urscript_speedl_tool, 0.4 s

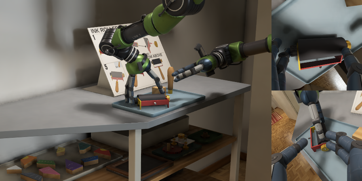R 163 360 1643, -90 35 -25, -17 25 95, 34, tips 0 -26 146, 12 25 147, -12 25 147. L 42 424 1621, 27 96 6, 95 -27 18, 109, tips 0 61 151, 12 -74 147, -12 -58 153. Base. Camera 473, 0 25 97, 100 -1 0

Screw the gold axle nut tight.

speedl(in_tool([0.063, 0.070, -0.029, -0.33, -0.55, 0.26]), a=5) # right
rq_move(184) # right
set_thumb([0.000, 0.000, 0.000]) # right
set_index([0.000, 0.000, 0.000]) # right
set_middle([0.000, 0.000, 0.000]) # right
speedl(in_tool([0.006, 0.009, -0.040, 0.07, 0.05, -0.01]), a=5) # left
rq_move(23) # left
set_thumb([0.000, 0.032, -0.011]) # left
set_index([0.000, 0.000, 0.000]) # left
set_middle([0.000, -0.031, -0.007]) # left
set_base([0.000, 0.000, 0.000])
